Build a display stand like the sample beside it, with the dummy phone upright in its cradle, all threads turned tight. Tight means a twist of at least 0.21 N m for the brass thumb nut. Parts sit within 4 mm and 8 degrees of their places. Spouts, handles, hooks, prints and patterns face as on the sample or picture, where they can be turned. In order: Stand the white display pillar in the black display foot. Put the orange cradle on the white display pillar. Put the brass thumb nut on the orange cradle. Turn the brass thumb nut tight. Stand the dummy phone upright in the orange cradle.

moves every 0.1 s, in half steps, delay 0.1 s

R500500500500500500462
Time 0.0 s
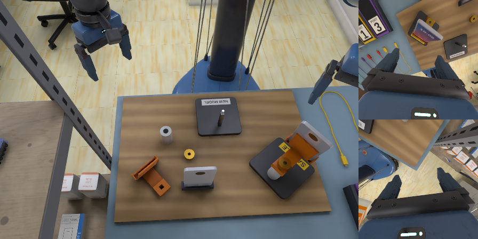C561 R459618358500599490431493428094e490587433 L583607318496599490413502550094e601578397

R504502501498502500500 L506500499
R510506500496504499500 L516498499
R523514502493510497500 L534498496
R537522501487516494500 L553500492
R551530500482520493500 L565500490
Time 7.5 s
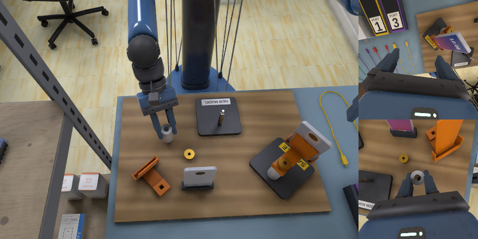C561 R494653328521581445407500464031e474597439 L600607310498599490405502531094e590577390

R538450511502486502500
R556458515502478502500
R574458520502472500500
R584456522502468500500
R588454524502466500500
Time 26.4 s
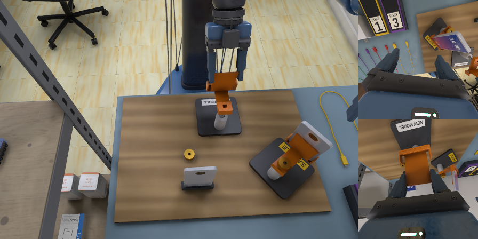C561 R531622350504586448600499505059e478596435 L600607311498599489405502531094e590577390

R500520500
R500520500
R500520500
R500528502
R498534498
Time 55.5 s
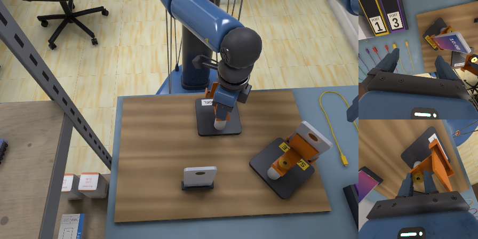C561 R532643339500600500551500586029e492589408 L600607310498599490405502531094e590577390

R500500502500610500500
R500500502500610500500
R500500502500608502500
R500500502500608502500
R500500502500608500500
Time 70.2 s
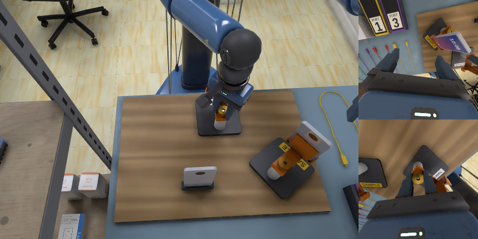C561 R532644339500600500429499570029e492589408 L600607310498599490405502531094e590577390

R500498502498610500500
R500498502498610500500
R500498502500608500500
R500498502500608500500
R500498502500610500490
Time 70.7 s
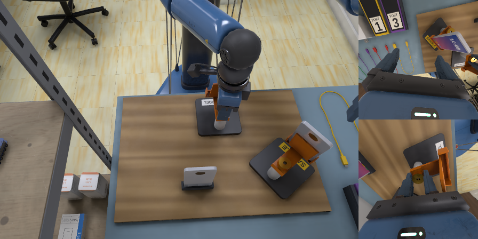C561 R532644339500600500524500597029e492589408 L600607310498599490405502531094e590577390

R500498502500610500500
R500498502500608500500
R500500502500574500500
R500500500500530500500
hold
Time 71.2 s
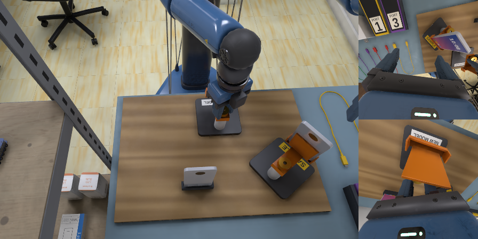C561 R532644339500600500588500548029e492589408 L600607310498599489405502531094e590577390

hold
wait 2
R500500500500520500500
R500500500500534500500
R500500500500526500500
hold
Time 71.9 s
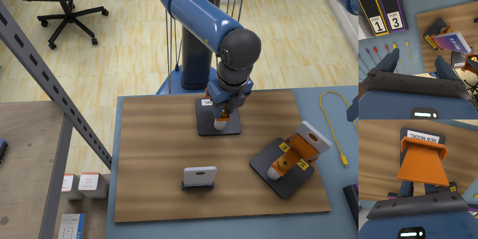C561 R532644339500600500593500536029e492589408 L600607311498599490405502531094e590577390

hold
R500500500500502500510
R500500500500502500507
hold
hold
hold
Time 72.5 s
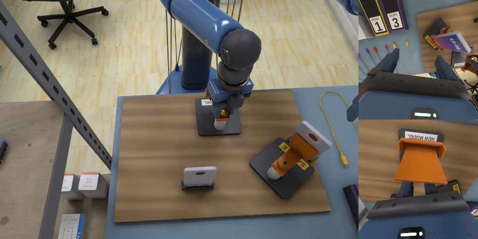C561 R532644339500600500595500532035e492589408 L600607311498599489405502531094e590577390

hold
R500496502
R500486502
R500472500
R500454498498496500500
R498442498498492500500
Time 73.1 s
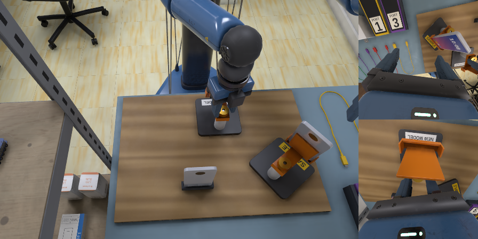C561 R532641339500600500595500531036e492589408 L600607310498599490405502531094e590577390

R496452494496484500500
R494472488492476502500
R492486484490466502500
R490492480486456502500
R487492474482444504500
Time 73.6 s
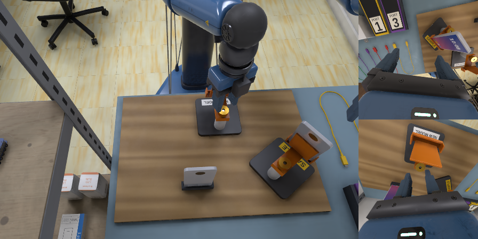C561 R531631337500600494587503549036e492588408 L600607310498599490405502531094e590577390

R485492472480436508500
R483492468478430512500
R483490466476424516500
R483488464476422520500
R483488464476424524500
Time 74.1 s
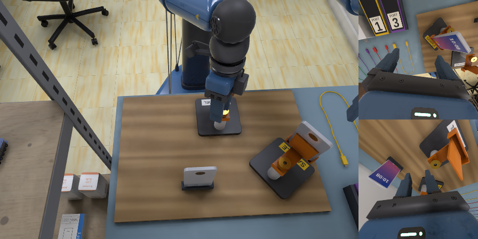C561 R526628328501597475542522588036e489590411 L600607310498599489405502531094e590577390

R483488464473426525500
R483488464473426529540
R483490466475428533540
R483488464473430535540
R483488466473430539540
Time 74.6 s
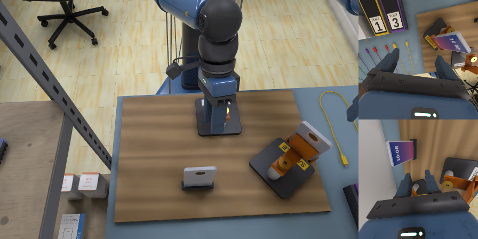C561 R522625318502589454468544584038e486592415 L600607310498599490405502531094e590577390

R483486466473432543540
R483486466473436545527
R483488468475440545500
R485488470477448544500
R487488472477454542500
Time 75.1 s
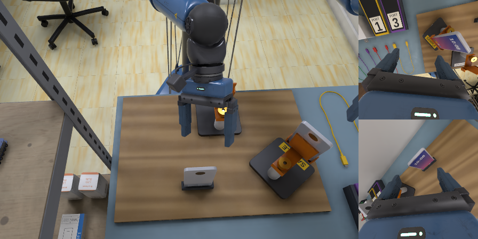C561 R517622309503576435412533535094e483593418 L600607310498599489405502531094e590577390

R488490478481462538500
R490494482485470532500
R492498484488478524500
R494504484492484518500
R498514484496490510500
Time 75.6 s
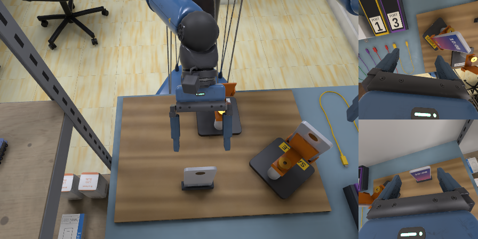C561 R514620302504566425400505499094e482594420 L600607310498599489405502531094e590577390

R500518486
R500512492
R500502498498500500500
hold
hold
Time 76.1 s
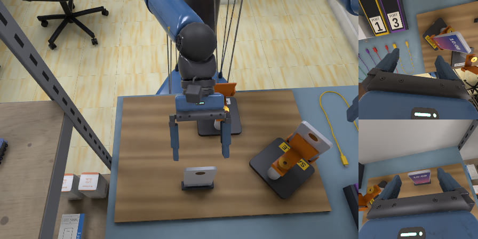C561 R514623299504564423400500495094e482593418 L600607310498599490405502531094e590577390

hold
hold
R500510492
R500522486
R500532480
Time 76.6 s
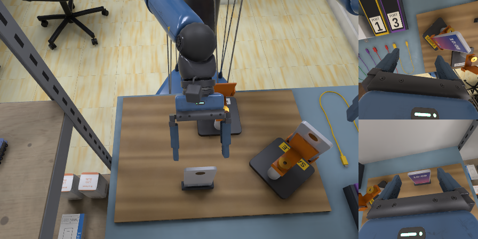C561 R514624299504564423400500495094e482593418 L600607311498599489405502531094e590577390

R500538476
R500534478
R500526484500502500469
R500516492
R502506498500500500500
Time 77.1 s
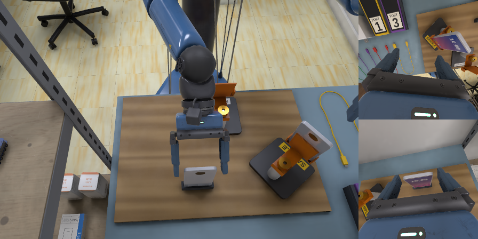C561 R514633293504564423400500495094e484592413 L600607310498599490405502531094e590577390

R500500500
hold
hold
hold
hold
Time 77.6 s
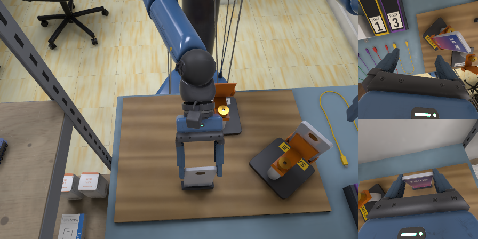C561 R514634293504564423400500495072e484591413 L600607310498599490405502531094e590577390

hold
R500486500
R500468502
R500442504
R500420510
R499412530502500500500
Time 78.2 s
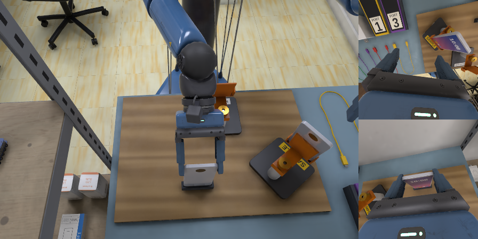C561 R514627293504564423400500495072e484592413 L600607310498599490405502531094e590577390

R499414552504500500500
R499422568506500500500
R500426578506500500500
R504432584506500500500
R508438586508500500500
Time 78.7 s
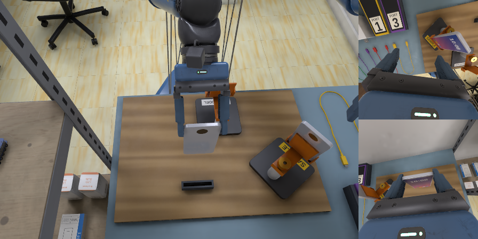C561 R514605307504567426400500495072e482594420 L600607310498599490405502531094e590577390

R516446590512500500500
R524454595514500502500
R532462595514500502500
R540470591514500500500
R547484573516502500500
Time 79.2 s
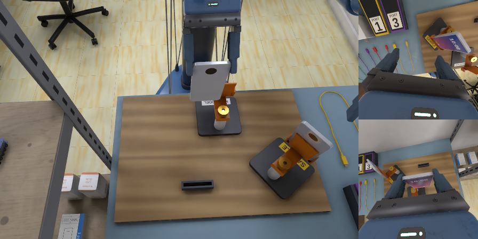C561 R519591332503575433400500495072e483595425 L600607310498599490405502531094e590577390

R551498551514500500500
R543518525510500500500
R530538507506500500500
R516558500504500500500
R506570504
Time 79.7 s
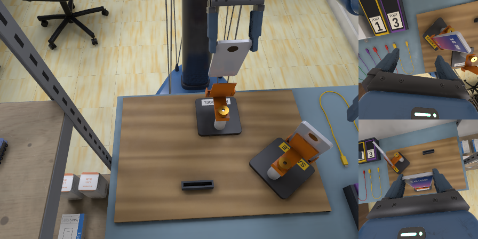C561 R530593344503581442400500495072e487594425 L601607310498599490405502531094e590577390

R502558506
R502536506
R502516502
hold
hold
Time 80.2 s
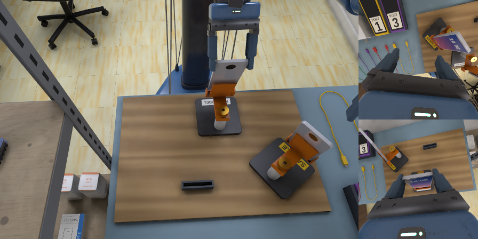C561 R531606345503582442400500495072e483596431 L600607311498599489405502531094e590577390

hold
hold
hold
R498496502
hold
R500498502
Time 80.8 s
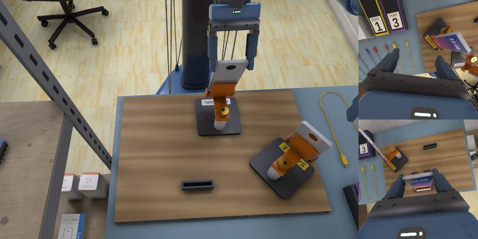C561 R531605344503582442400500495072e483596431 L600607310498599490405502531094e590577390

hold
hold
R500504500500502500500
R502510498
R502516500502502500500
R500520504
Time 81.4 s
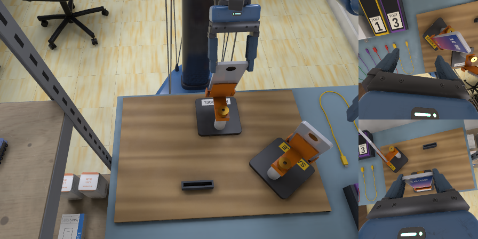C561 R532607344502582442400500496072e483596431 L600607310498599490405502531094e590577390

R500520508
R500520508
R498520506
R498520506
R500516506
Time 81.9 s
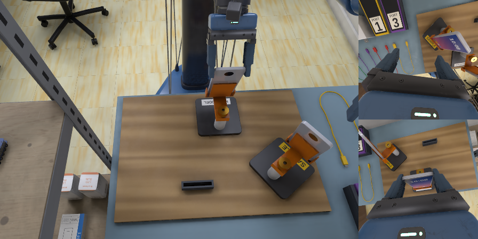C561 R531613346502582443400500497072e481596433 L600607310498599490405502531094e590577390

R500514506
R500508504
R500502502
hold
hold
R500502500500500500514
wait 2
